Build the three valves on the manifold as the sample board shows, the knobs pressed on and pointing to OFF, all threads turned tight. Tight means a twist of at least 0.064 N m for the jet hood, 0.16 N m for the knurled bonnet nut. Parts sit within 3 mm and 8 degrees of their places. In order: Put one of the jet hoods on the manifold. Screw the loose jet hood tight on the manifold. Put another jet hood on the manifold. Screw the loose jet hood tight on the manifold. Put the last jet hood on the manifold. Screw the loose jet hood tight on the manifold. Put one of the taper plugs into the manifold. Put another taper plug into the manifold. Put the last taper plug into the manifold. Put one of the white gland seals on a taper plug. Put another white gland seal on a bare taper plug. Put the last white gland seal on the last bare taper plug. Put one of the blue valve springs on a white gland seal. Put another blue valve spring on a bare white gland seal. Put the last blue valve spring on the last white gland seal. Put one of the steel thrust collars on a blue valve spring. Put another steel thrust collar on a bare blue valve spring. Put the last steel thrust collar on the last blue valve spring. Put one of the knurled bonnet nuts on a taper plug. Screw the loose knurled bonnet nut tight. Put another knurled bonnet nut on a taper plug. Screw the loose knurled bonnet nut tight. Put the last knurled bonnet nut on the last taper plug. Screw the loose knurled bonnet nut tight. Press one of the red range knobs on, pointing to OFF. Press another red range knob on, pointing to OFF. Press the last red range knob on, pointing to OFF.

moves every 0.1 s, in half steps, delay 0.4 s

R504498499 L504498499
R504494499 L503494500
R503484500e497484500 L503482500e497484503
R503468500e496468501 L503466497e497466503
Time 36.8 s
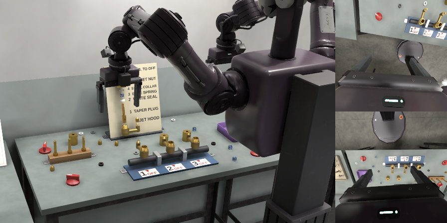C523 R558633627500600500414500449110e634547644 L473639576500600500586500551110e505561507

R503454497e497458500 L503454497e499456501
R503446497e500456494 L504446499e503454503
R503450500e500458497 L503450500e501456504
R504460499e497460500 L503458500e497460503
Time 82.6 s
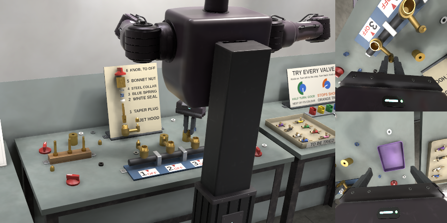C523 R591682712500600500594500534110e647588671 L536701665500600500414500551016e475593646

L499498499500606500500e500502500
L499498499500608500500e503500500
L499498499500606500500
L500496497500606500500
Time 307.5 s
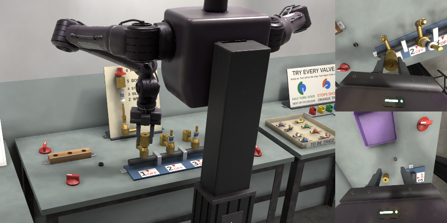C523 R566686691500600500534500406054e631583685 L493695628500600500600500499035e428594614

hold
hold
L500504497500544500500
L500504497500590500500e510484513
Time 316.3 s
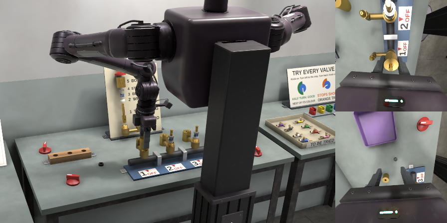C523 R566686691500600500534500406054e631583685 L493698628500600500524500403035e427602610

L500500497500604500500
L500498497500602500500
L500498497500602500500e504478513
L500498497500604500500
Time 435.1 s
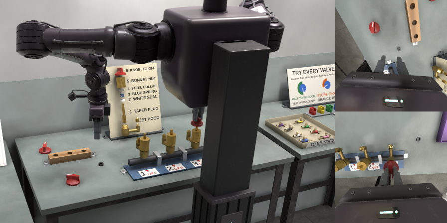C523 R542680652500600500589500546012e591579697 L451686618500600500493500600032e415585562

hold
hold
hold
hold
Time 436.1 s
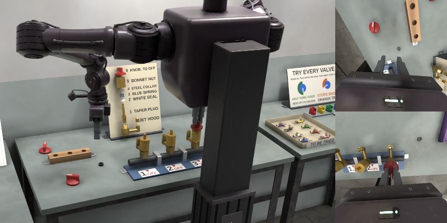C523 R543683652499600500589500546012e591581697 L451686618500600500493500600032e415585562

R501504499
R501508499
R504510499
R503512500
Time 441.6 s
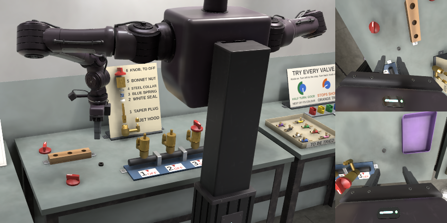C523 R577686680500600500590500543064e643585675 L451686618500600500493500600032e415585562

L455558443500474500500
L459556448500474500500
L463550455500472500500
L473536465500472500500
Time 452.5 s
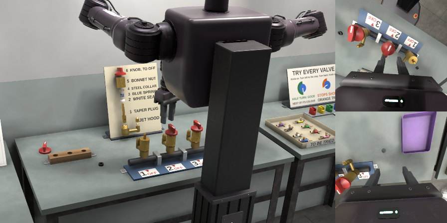C523 R577686680500600500590500543064e643585675 L511677641500600501436500423032e445579632

L433510502500464500500
L433512502500464500500
L433514502500464500500
L435514504500464500500
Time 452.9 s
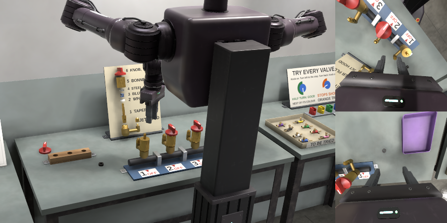C523 R577686680500600500590500543064e643585675 L496679642500600500460500408032e433579621

L435514504501462501500
L433514502501464501500
L433514502500464500500
L436516502500464500500
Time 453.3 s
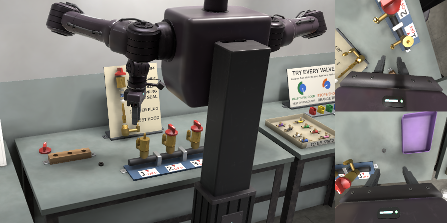C523 R577686680500600500590500543064e643585675 L480682643501600500490500400032e423581606

L435516504500464500500
L436516505500464500500
L438516504500464500500
L436516502501464501500
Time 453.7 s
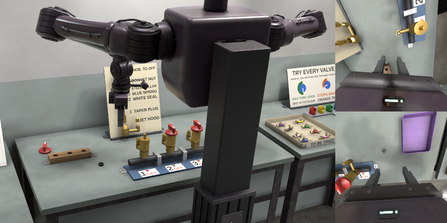C523 R577686680500600500590500543064e643585675 L467685644500600500515500401032e419583598

L435516504501464501500
L436518502500464500500
L436518502500464500500
L438516504500464500500
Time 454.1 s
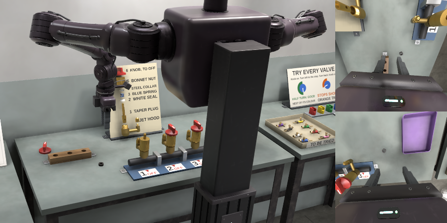C523 R577686680500600500590500543064e643585675 L453689645501600500542500409032e417585591

L438516504500462500500
L438518504501464501500
L438518504501464501500
L436518502500464500500e501506510
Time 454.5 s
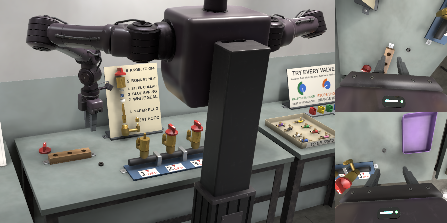C523 R577686680500600500590500543064e643585675 L439693646500600500565500424032e415587586

L436518505500464500500e502504517
L436518505500464500500
L439518502500464500500
L439518502501464501500
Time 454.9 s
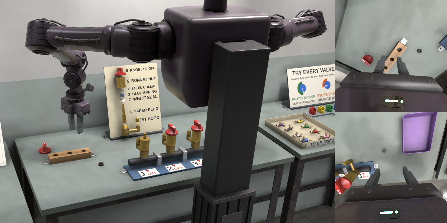C523 R577686680500600500590500543064e643585675 L424697647500600500584500446032e415589584

L442516503501464501500
L448514503500464500500
L458512502500464500500
L466510502500464500500
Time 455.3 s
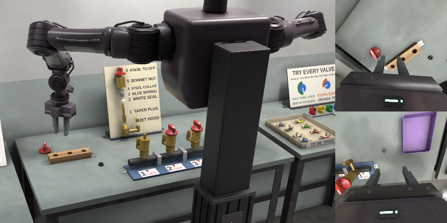C523 R577686680500600500590500543064e644586675 L410702648501600500596499471032e416591586

L476506501500464503500
L487504498500472503500
L496500498500486500500
hold
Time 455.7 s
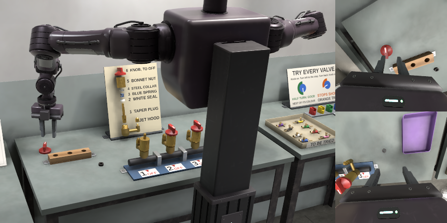C523 R577686680500600500590500543064e644586675 L398705649501600500600499499032e417594589

hold
hold
hold
hold
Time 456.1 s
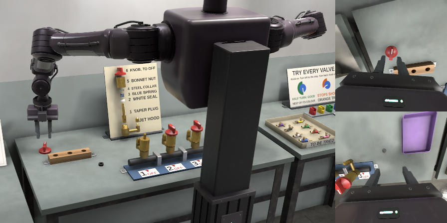C523 R577686680500600500590500543064e644586675 L394707649500600500598500519032e417596591

L504498499
hold
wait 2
L501516499500502500500
L503534497500504500500
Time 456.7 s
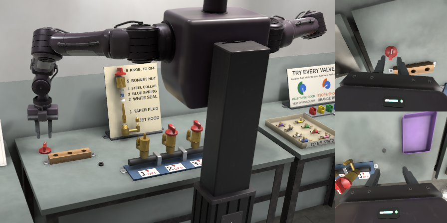C523 R577686680500600500590500543064e644586675 L395707649500600500598500519032e417596591

L503540497500506500500
L501536499
L501530499501502501500
L501520499
L501508499
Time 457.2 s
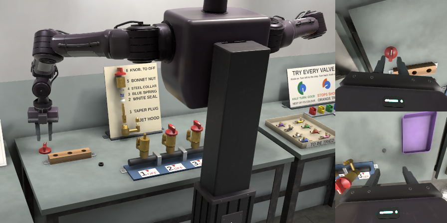C523 R577686680500600500590500543064e644586675 L395710649500600500598500517032e418598592

hold
hold
L501498499500500500468
hold
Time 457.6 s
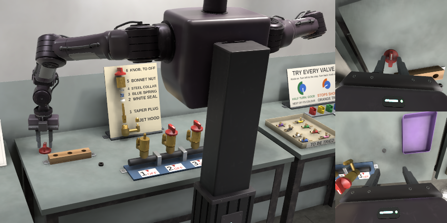C523 R577686680500600500590500543064e644586675 L395717649500600500599500515032e419602594

hold
hold
hold
hold
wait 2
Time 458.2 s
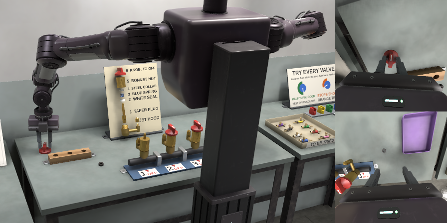C523 R577686680500600500590500543064e644586675 L395718650500600500599500515014e420603595

L503488497500516500500e501488507
L506476497500532500500e497478506
L513468496500536500500
L523466492500536500500
L530462491500536500500
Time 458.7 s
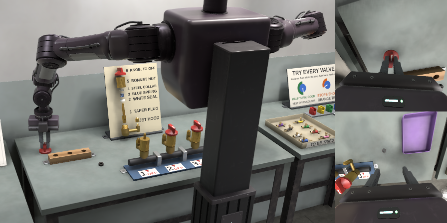C523 R576686680500600500590500543064e644586675 L395717649500600500599500510012e419601595

L537462490500536500500
L544462489500536500500
L550464486500538500500
L553466486500538500500
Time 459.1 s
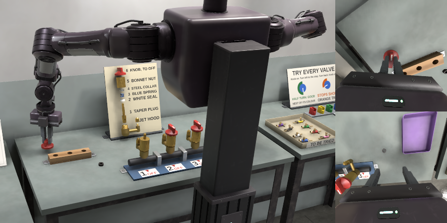C523 R577686680500600500590500543064e644585675 L398711649500600500599500486012e418597592

L553468486499536499500
L554468487499536499500e497482491
L556470486500536500500e497480491
L557472488500536500500
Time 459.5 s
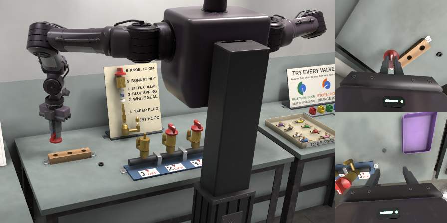C523 R577686680500600500590500543064e644585675 L408703646500600500591501459012e416591586

L556474486500536500500
L556476486500536500500
L556476486500536500500
L557476485500536500500
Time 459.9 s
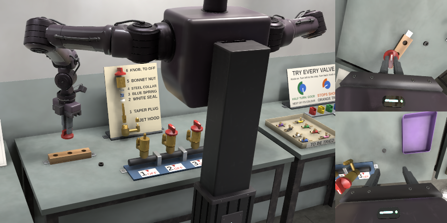C523 R577686680500600500590500543064e643585675 L420697644500600500576500435012e415587582

L558476486500536500500
L558478486500536500500
L557480485499538499500e502490514
L558480486499538499500e501484516
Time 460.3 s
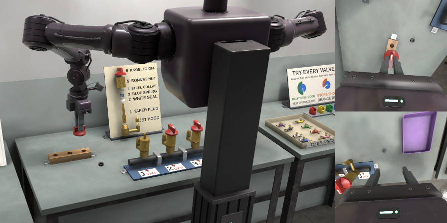C523 R577686680500600500590500543064e643585675 L432691641500600500555500417012e415585580

L558480486500536500500
L558482486500536500500
L558482483500536500500
L558482486500536500500
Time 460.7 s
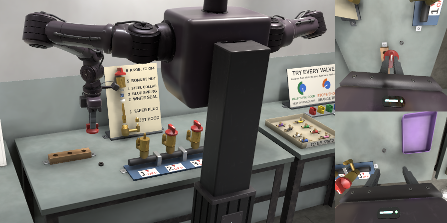C523 R577686680500600500590500543064e644586675 L445687638500600500529500404012e415583580

L558482486500536500500
L560484485500536500500
L558484483500536500500
L558486483499536499500e513490543
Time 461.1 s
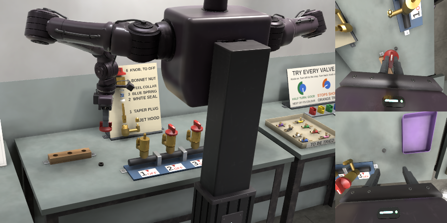C523 R577686680500600500590500543064e643585675 L459682635500600500498500400012e416581586

L558488486499538499500e517488550
L560490485500536500500e521492554
L560490485501536499500e524492554
L556494486501536499500e524496552
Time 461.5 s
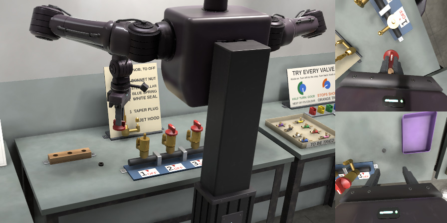C523 R577686680500600500590500543064e643585675 L471679633500600500474500403012e417580592

L550496486500536500500e527502552
L543502487500536500500e528508548
L534506490500538500500e522504537
L521510494501536499500
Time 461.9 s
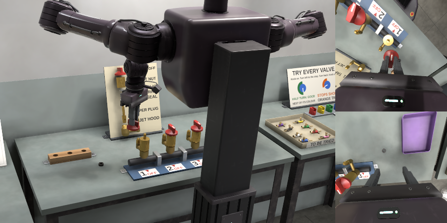C523 R577686680500600500590500543064e644586675 L484677630500600500448500415012e421578603

L511512495500534500500
L504508496500520500500
hold
hold
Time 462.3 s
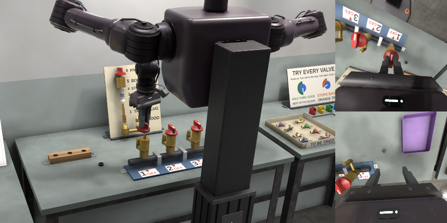C523 R577686680500600500590500543064e643585675 L493678628500600500426500433012e427578614

L500498497500500500500
hold
L497502497
L497508497
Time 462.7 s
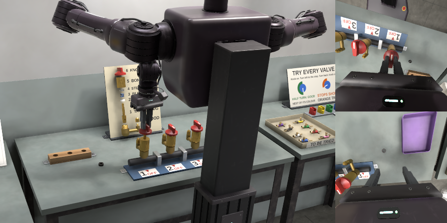C523 R577686680500600500590500543064e643585675 L494680628500600500418500442012e428579616

L499512496
L500514497
L499512499
L499508499
L500504497
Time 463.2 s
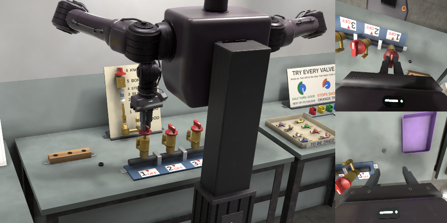C523 R577686680500600500590500543064e643585675 L493681628500600500418500442012e428580616

hold
hold
hold
hold
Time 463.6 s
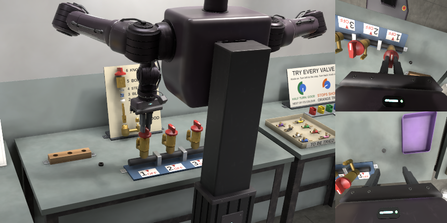C523 R577686680500600500590500543064e643585675 L493683628500600500418500442012e429582616

L497500497
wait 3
L499504496
L499508496
L499510499
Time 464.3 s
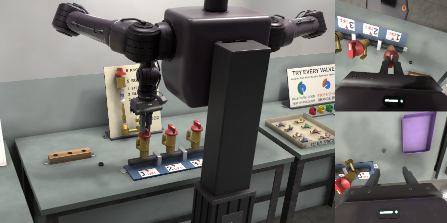C523 R577686680500600500590500543064e643585675 L493683628500600500418500442012e428582616

L499512499
L499512496
L497516497
L497522497
L497524497
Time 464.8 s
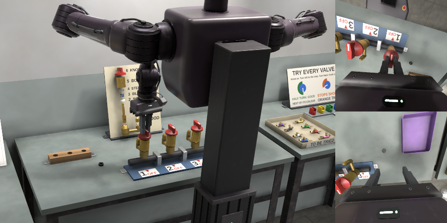C523 R577686680500600500590500543064e643585675 L493685628500600500418500442012e428583616

hold
hold
L497518497
L497512497
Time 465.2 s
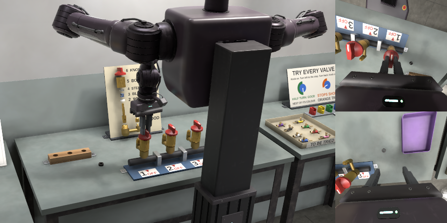C523 R577686680500600500590500543064e643585675 L493685628500600500418500443012e428583616

L497506497
L497500497500502500500
L497498497500516500500
L497498497501528501500
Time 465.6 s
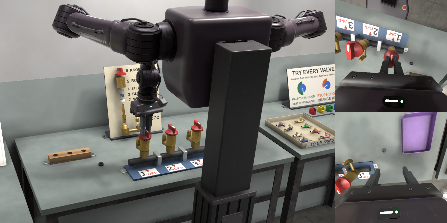C523 R577686680500600500590500543064e643585676 L493685628500600500418500443012e428583616

L499496496501522501500
L497494497
L499494499e503490503
hold
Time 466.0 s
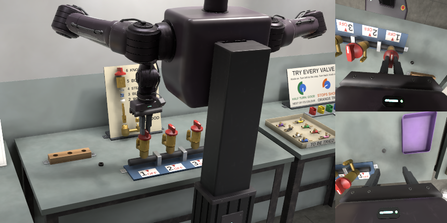C523 R577686680500600500590500543064e643585675 L493685628501600500414500449012e428583616

hold
hold
L497494497501500501514
hold
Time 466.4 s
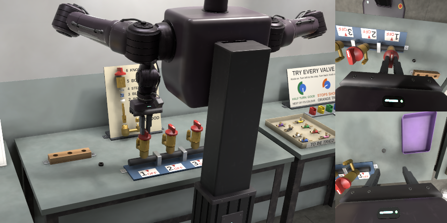C523 R577686680500600500590500543064e644585675 L493685628500600500411500455012e428582616

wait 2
L500496497500500500500
hold
L499490499500500500538
L497472497
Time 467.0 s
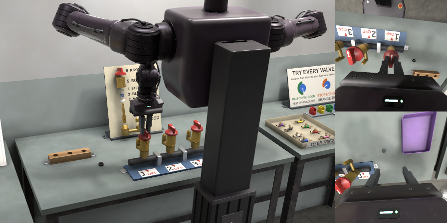C523 R577686680500600500590500543064e644585675 L493685628500600500411500455021e429582616

L477462502
L444468511
L418484506
L403500490
